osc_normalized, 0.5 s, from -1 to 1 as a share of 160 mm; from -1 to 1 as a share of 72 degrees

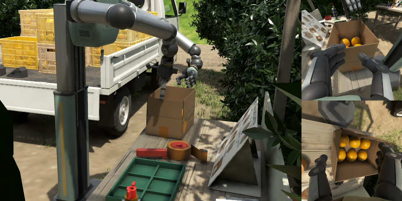R 444 -82 254, -23 37 -90, -24 87 42, 126, tips 0 -75 145, 23 73 147, 0 73 147, -23 73 147. L 489 217 218, -13 -94 -33, -97 19 -16, 32, tips 0 25 144, 23 -23 146, 0 -24 147, -23 -24 146. Base. Camera 891 -1725 683, -28 92 -28, 95 30 3

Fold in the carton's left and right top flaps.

[-0.012, 0.025, -0.121, 0.000, -0.026, -0.067, -1.00, 0.000, 0.000, 0.000, 0.000, 0.000, 0.000, 0.000, 0.000, 0.000, 0.000, 0.000, 0.000, -0.150, -0.071, 0.007, -0.064, 0.130, 0.030, 0.49, 0.000, 0.000, 0.000, 0.000, 0.000, 0.000, 0.000, 0.000, 0.000, 0.000, 0.000, 0.000, 0.000, 0.000, 0.000]
